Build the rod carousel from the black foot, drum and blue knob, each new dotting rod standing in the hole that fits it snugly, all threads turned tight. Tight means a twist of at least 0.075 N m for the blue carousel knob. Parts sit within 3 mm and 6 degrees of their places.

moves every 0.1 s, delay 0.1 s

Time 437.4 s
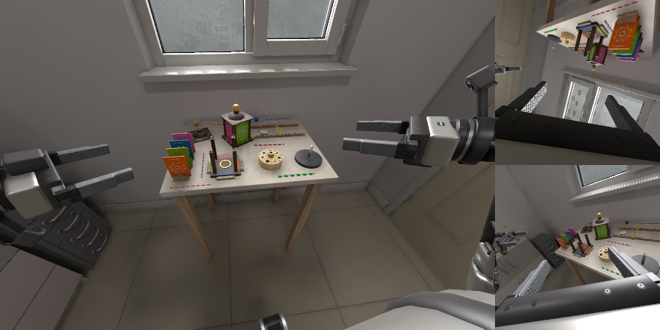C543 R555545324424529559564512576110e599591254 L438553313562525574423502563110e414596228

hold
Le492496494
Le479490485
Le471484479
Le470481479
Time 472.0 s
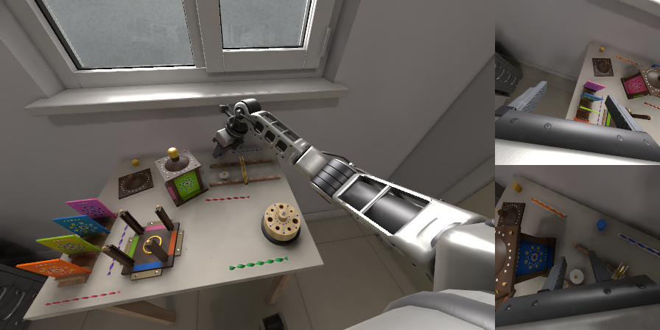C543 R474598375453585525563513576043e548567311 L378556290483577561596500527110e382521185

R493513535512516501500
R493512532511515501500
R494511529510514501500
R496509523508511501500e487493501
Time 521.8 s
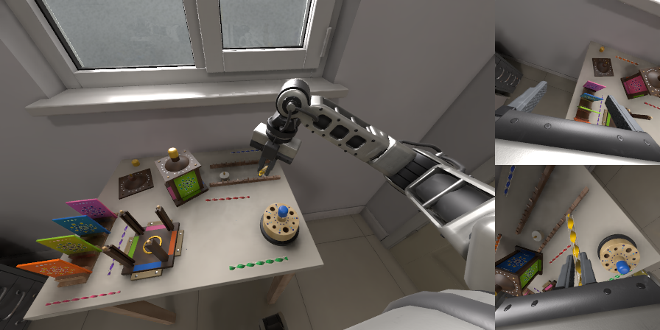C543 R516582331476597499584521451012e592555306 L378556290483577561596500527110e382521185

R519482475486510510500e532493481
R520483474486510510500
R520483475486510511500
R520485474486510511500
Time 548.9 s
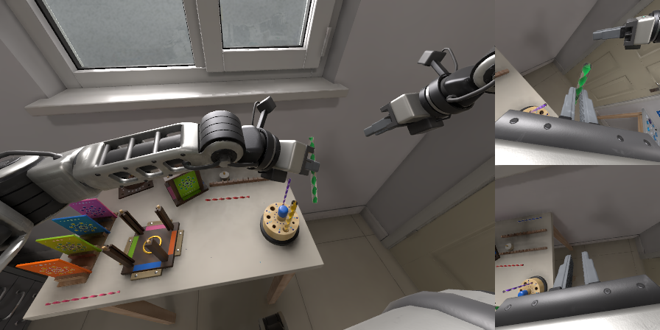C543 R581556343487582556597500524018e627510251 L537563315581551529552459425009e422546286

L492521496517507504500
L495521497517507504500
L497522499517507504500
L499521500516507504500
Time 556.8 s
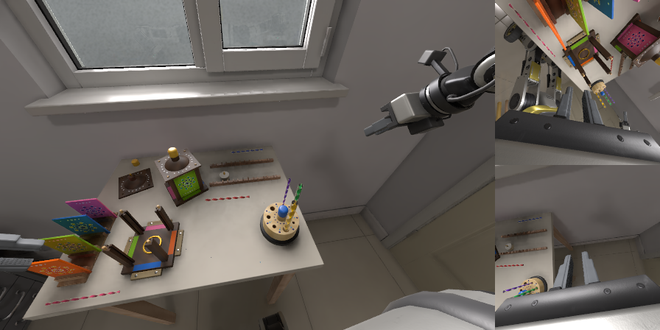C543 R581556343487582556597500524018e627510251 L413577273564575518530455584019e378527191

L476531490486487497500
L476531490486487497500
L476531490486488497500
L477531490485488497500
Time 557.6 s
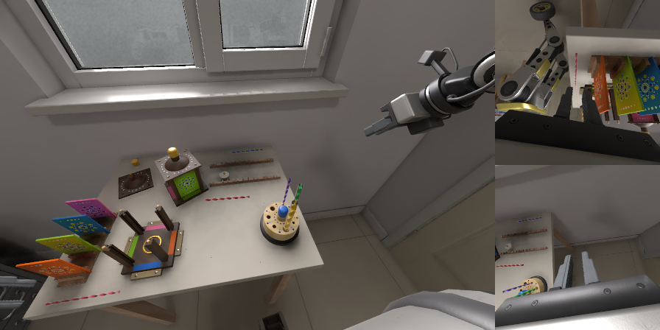C543 R581556343487582556597500524018e627510251 L397601266566574511494490599019e377529196

L496519498491492498500
L499513500494494499500
hold
L500501500
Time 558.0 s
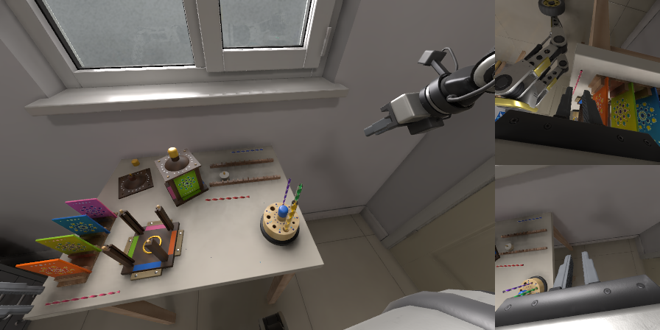C543 R581556343487582556597500524018e627510251 L396607265567574510485500599019e376530199

hold
hold
L502505500
L503510500
L503513500
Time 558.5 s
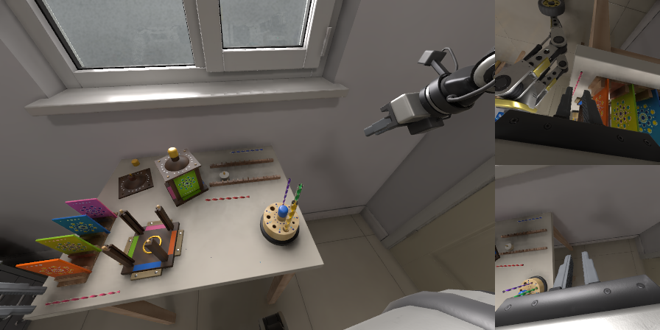C543 R581556343487582556597500524018e627510251 L396609265567574510485499599019e376531200

L502513500
L501512500
L500511501
L500509500
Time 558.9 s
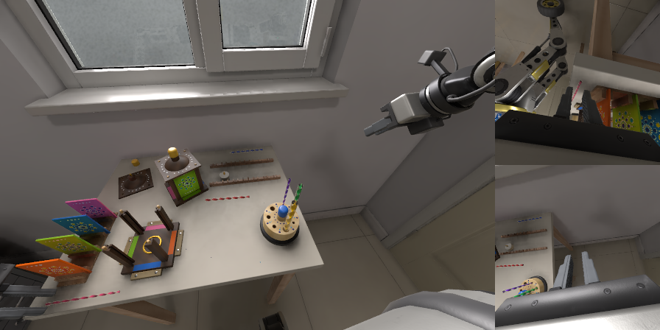C543 R581556343487582556597500524018e627510251 L397614265567574510485499599019e375532202

L500506500
L500503500
hold
hold
L500501500500500500481
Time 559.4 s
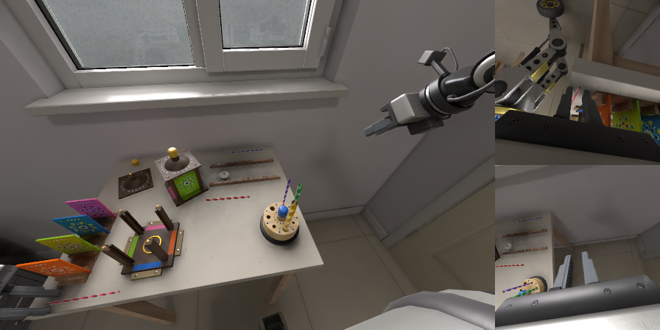C543 R581556343487582556597500524018e627510251 L397615265567574510485500599019e375533203

hold
hold
hold
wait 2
L501490501499499500500
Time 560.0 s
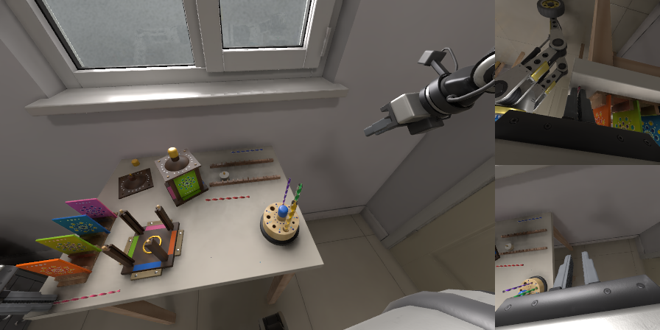C543 R581556343487582556597500524018e627510251 L397615265567574510485500599003e375533203

L502478501498498500500
L503465501495497498500
L504457501492496496500
L505450502489494495500
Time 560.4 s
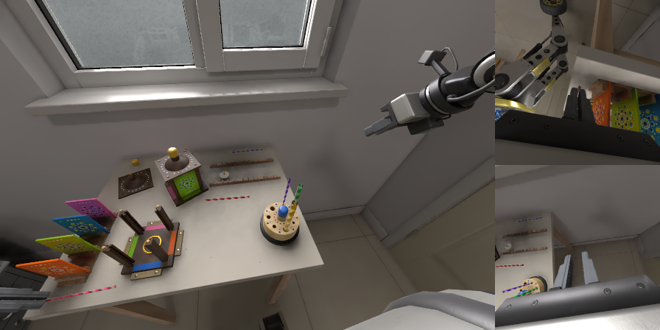C543 R581556343487582556597500524018e627510251 L397604266568573509482505598003e376530199

L506446502486492495500
L507444503485491494500
L508445503485491494500
L509449504485490495500
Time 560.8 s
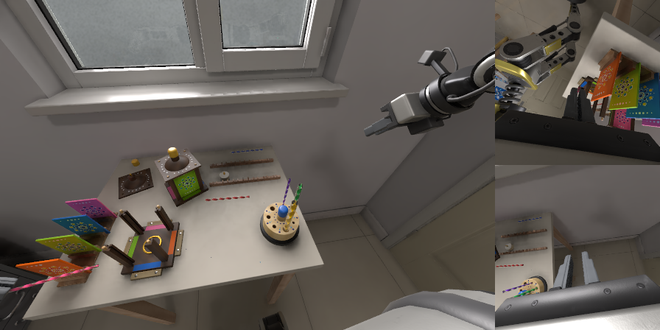C543 R581556343487582556597500524018e627510251 L400581267572569503472526592003e377528196

L510454506486489497500
L511461508487488500500
L512468510488487502500
L514474512488486504500
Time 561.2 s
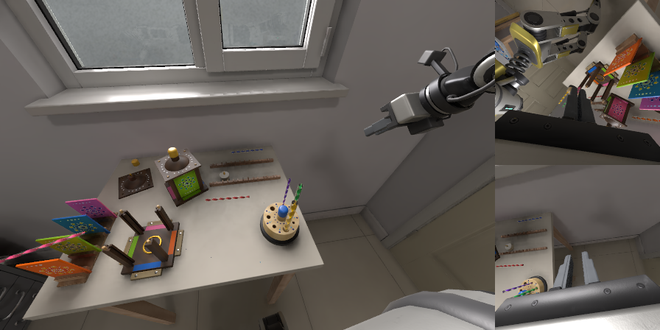C543 R581556343487582556597500524018e627510251 L404563269573568501458544579003e376528198

L516479512488485505500
L520484512488485505500
L524489511488485504500
L530494511488485502500
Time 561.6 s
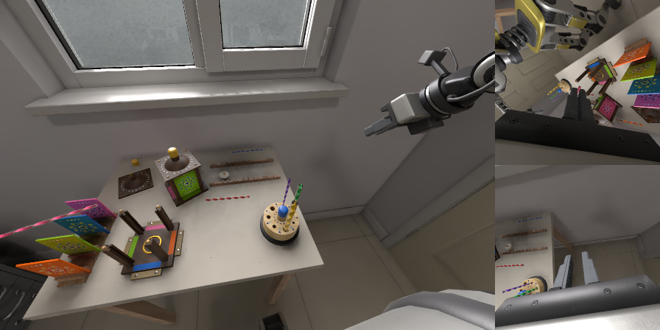C543 R581556343487582556597500524018e627510251 L412555274567574504439552560003e375529202

L535498510487486500500
L539501509487486499500
L540503509487485499500e497502519
Re499497500 L540503509486485499500e498500522
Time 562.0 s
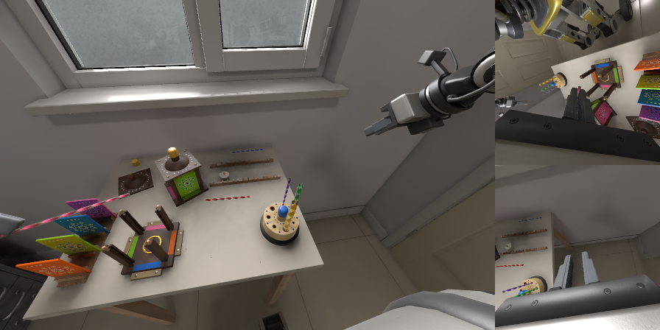C543 R581556343487582556597500524018e627510251 L427554278566575504429561535003e374530210

L540504510486485499500
L540503510487485499500
L540503509487485499500
L540503509487485499500
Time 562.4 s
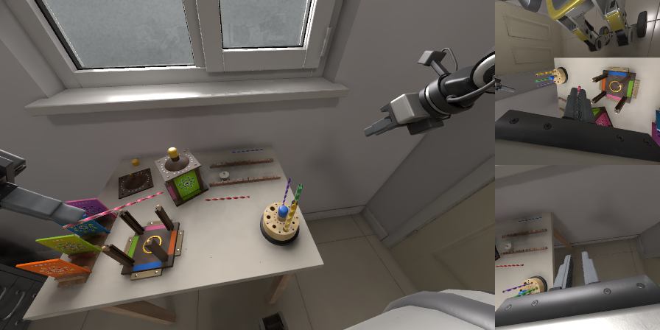C543 R581556343487582556597500524018e627510251 L447556283566575503425566503003e373531222

L540503509486485499500
L540503509486485499500
L540503510487485499500
L540503510487486499500
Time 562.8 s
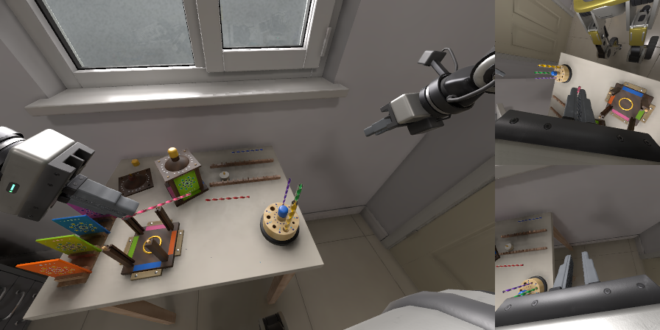C543 R581556343487582556597500524018e627510251 L464557287566575502428564473003e376532238

L540503509487485499500e513495538
L540503510487485499500e516494538
L540503509487485499500e520492538
L540503510486485499500
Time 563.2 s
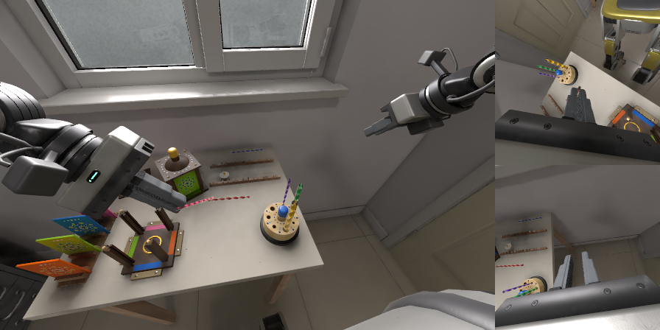C543 R581556343487582556597500524018e627510251 L479558291567575502436558450003e383530255

L540503510487485499500
L541502510487485499500
L541500510487485498500
L542498511486486498500
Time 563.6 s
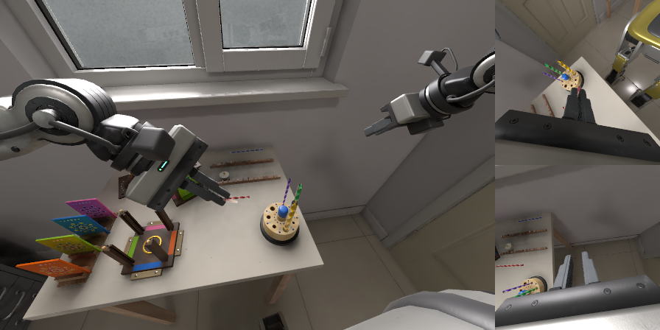C543 R581556343487582556597500524018e627510251 L497559295567574502450547427003e394526270

L543496513486486498500
L545494514486486498500
L545492515487486497500
L543494514487486497500
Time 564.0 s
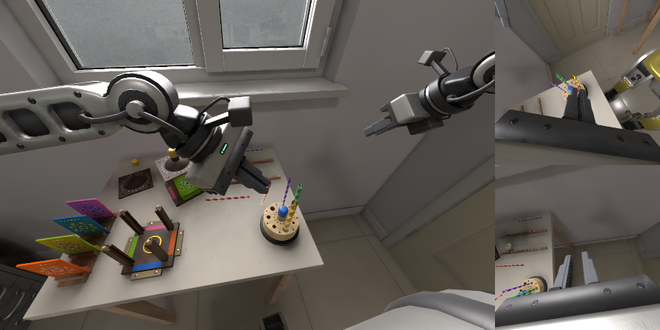C543 R581556343487582556597500524018e627510251 L516558300569572500468531411003e410523282

L538498513486486497500
L530507510486486497500
L521515508488487497500
L511522504490489497500
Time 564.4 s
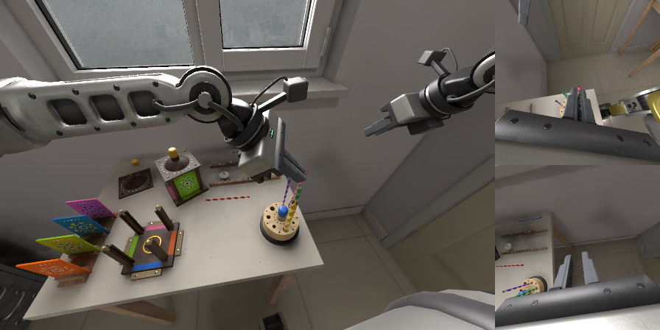C543 R581556343487582556597500524018e627510251 L531559305572570500488513402003e422523287

L504525502492492498500
L500521500494495499500
L500515500497497500500
hold
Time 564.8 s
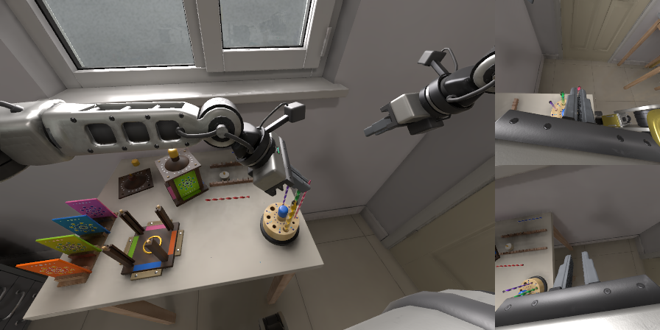C543 R581556343487582556597500524018e627510251 L533568306574568500499502400003e422527288

L500502499500500500500
hold
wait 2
L500501500
L500502500
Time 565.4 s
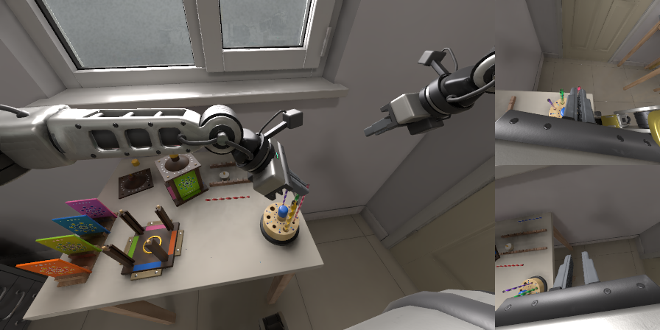C543 R581556343487582556597500524018e627510251 L533569306573568501499502400003e422527288

L500504500
L500505500
L500506500
L500506500
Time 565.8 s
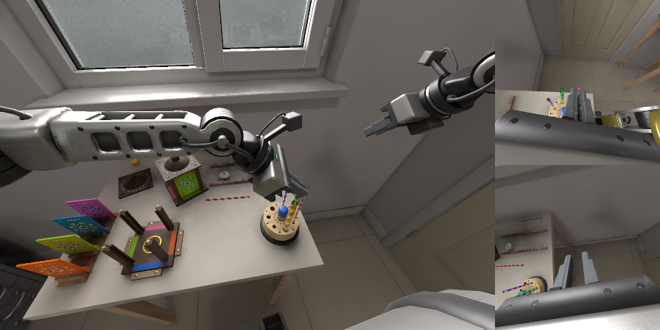C543 R581556343487582556597500524018e627510251 L533571306573568501499502400003e422528288

L500506500
L500506500500504500500
L500506501500510500500
L500506501500513500500
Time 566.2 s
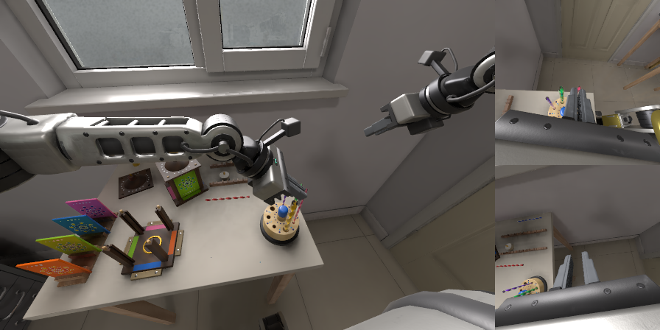C543 R581556343487582556597500524018e627510251 L533573306574568498495502400003e423532288

L500506501500513500500
L500505501501513501500
L500505501501513501500
L500506501500513500500
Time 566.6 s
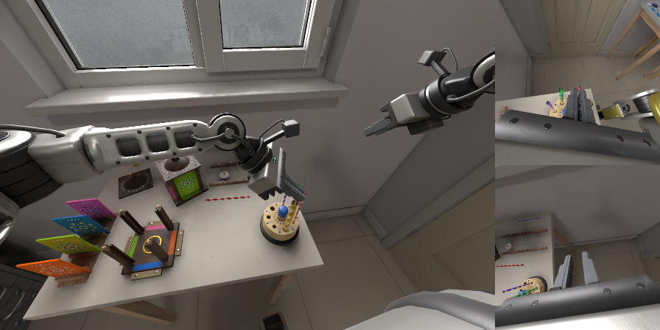C543 R581556343487582556597500524018e627510251 L533575306571568483475502403003e427538289

L500506501500512500500
L500506500501509500500
L500506500501505500500
L500506500
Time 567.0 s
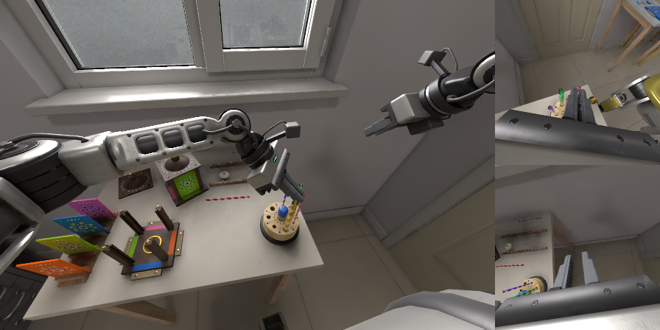C543 R581556343487582556597500524018e627510251 L533577306568567472461502408003e430542290

L500507501
L500507500
L500500500500500500500
hold
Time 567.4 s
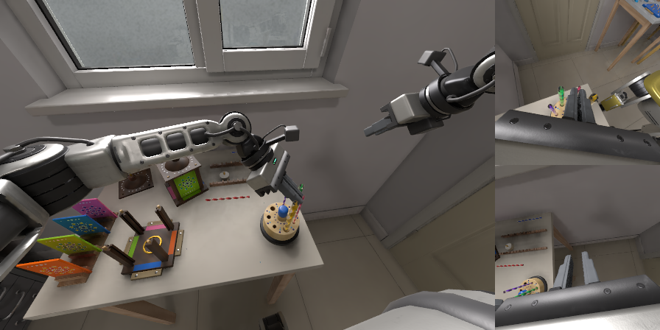C543 R581556343487582556597500524018e627510251 L533579307569567472460502408003e431542290

hold
hold
hold
hold
L500500500500500501510
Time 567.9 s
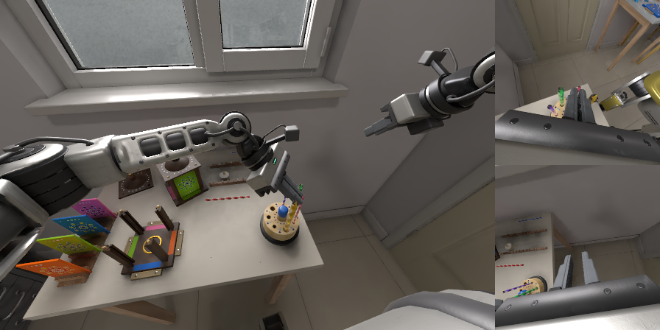C543 R581556343487582556597500524018e627510251 L533579306568567472460502408003e431542290

L500500500500499501509
L500499501
L494494503500500500500
L486487506
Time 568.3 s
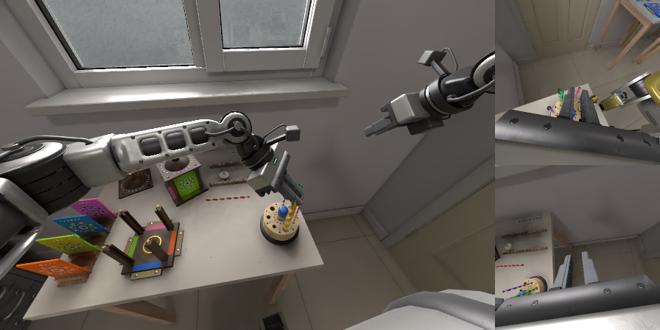C543 R581556343487582556597500524018e627510251 L532578307568568472461502408012e430541290

L478480509
L473475511
L470475513
L470479513
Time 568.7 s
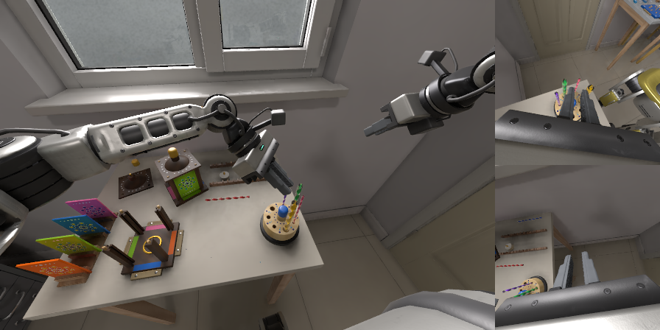C543 R581556343487582556597500524018e627510251 L523569311568568472460502408012e423537288

L474485511
L480491508
L489496504
L496499502
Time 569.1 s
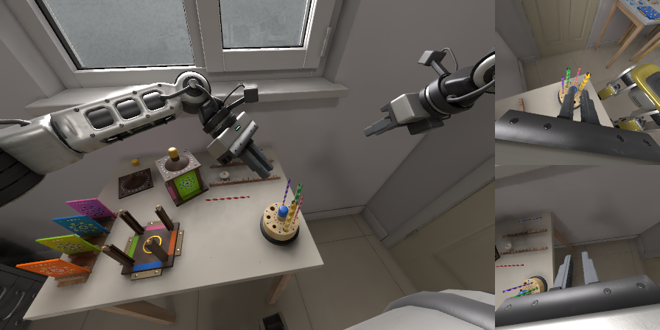C543 R581556343487582556597500524018e627510251 L512564315568568472460502408012e418535286

hold
hold
hold
B500500506
B500500518
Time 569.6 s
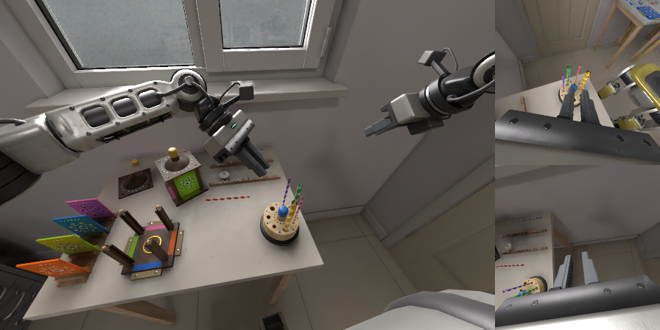C543 R581556343487582556597500524018e627510251 L512564315568568472460502408012e418535286

B500500532
R499500501 B500500544
R499500501 L499500500 B500500555
R499500500 B500500564
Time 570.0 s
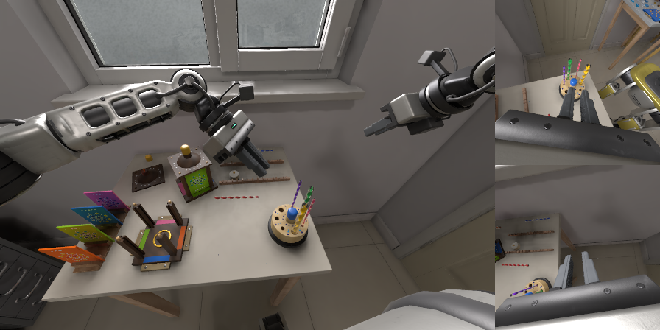C543 R581556343487582556597500524018e626510254 L512564315568568472460502408012e417535284

R499500500 L499500500 B500500571
B500500574
R499500500 B500500576
B500500575
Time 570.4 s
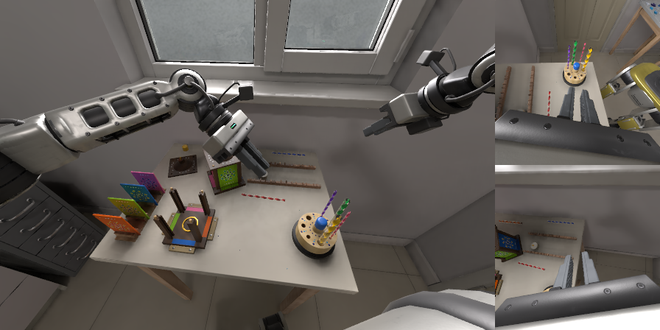C543 R581556343487582556597500524018e626510255 L512564315568568472460502408012e416535284

B500500571
B500500565
B500500556
R501499500 B500500546
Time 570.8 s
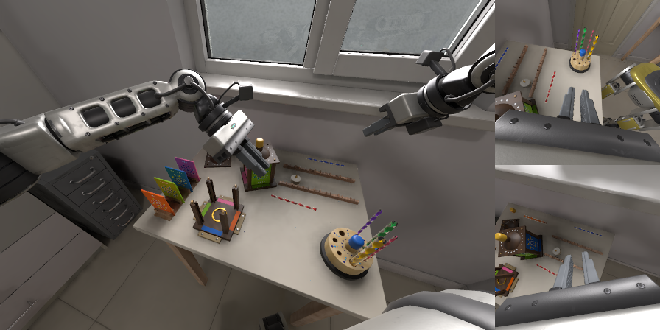C543 R581556343487582556597500524018e626510254 L512564315568568472460502408012e417535284

B500500533
L501500500 B500500520
R501500499
R502500499
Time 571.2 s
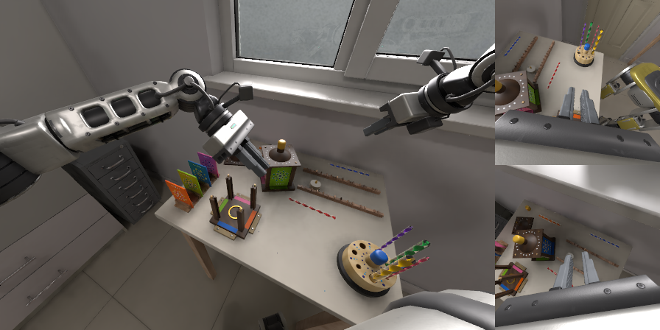C543 R581556343487582556597500524018e627510251 L512564315568568472460502408012e418535286

L501500500
hold
hold
R510508502500497499500 L489500498504501502500
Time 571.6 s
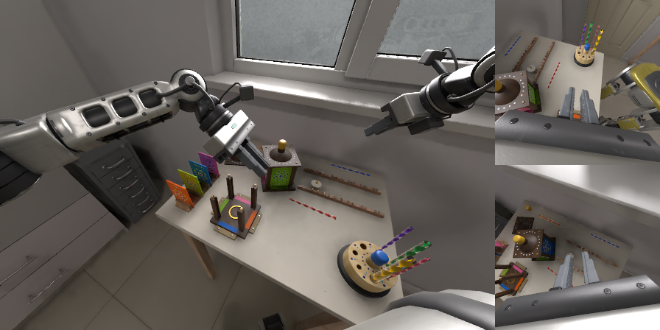C543 R581556343487582556597500524018e627510251 L512564315568568472460502408012e418535286

R520516503501494498500 L477501495508503505500
R526524504501492497500 L467501493512504507500
R528530504502490497540 L462501492514505508500
R526538503502487498500 L457501492514505510500
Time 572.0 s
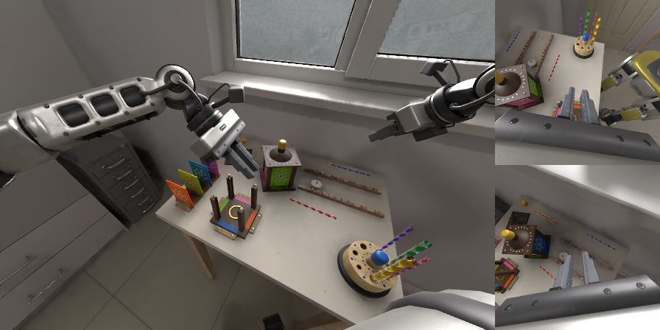C543 R590564344484582555594496533018e627509248 L502564313562576479456511411012e408531281

R523543502502485499500 L454501491514506511500
R518547501502484501500 L451500490514507511500
R514549501502484501500 L448500490513507512500
R512547503502484502500 L445499489511508514500
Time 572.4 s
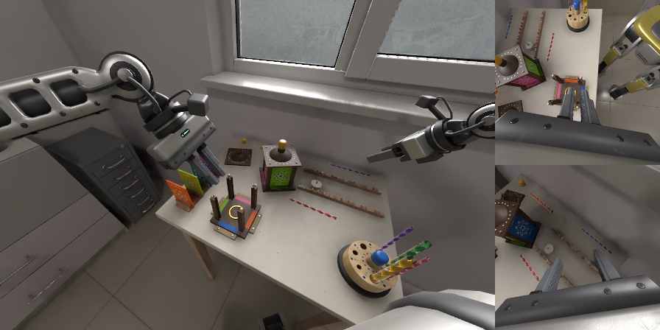C543 R599582345472580553585496552058e628515250 L482564309547588491446521419012e395525271

R510543506502483503500 L444498489510508515500
R507537512503483504500 L443497489510508515500
R504531517504483505500 L442497488510508515500
R501523524504483506500 L441497489510508515500
